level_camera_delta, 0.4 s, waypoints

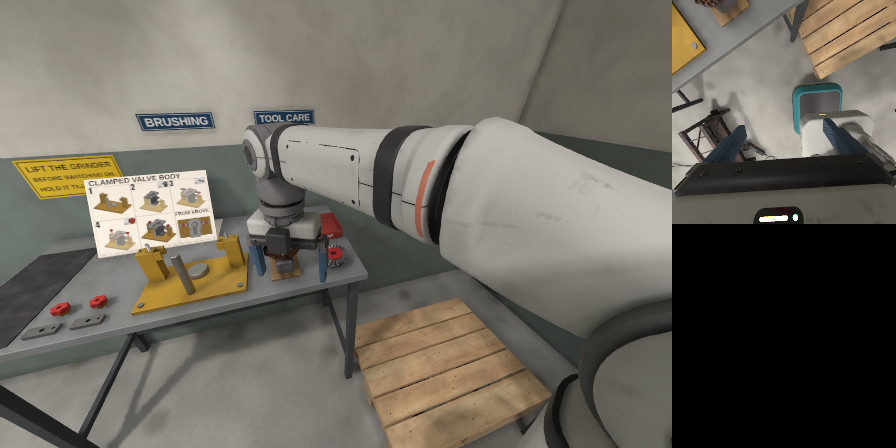R -84 299 319, 0 100 0, 99 0 -14, 110. Base. Camera 1367, 0 52 85, 100 0 0

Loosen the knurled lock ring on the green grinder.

R486509561500517500450 B499500500
